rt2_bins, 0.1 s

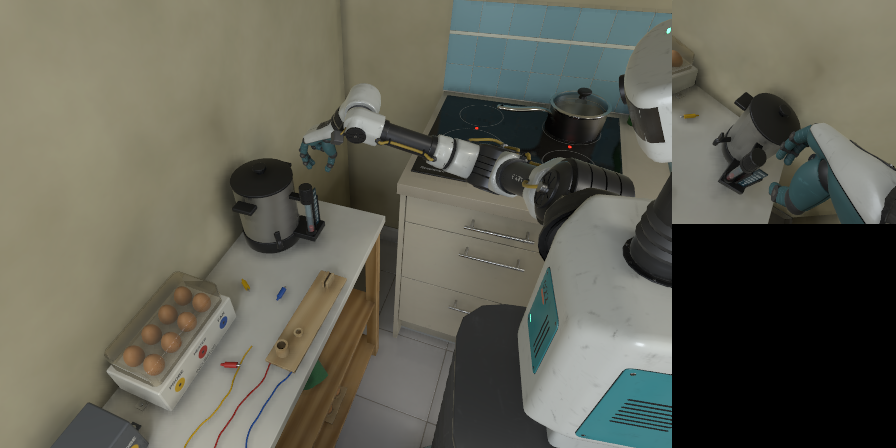R 502 -540 285, 8 -6 -100, 98 -18 8, 31, tips 15 24 124, 24 70 126, 7 70 125, -10 40 66, -21 39 60. Base. Camera 218 337 945, 20 -70 -69, -97 -22 -6

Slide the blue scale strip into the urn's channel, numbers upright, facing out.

0 126 130 130 128 128 128 159 128 128 128 128 128 128 128 128 128 128 128 128 128 128 128 128 128 128
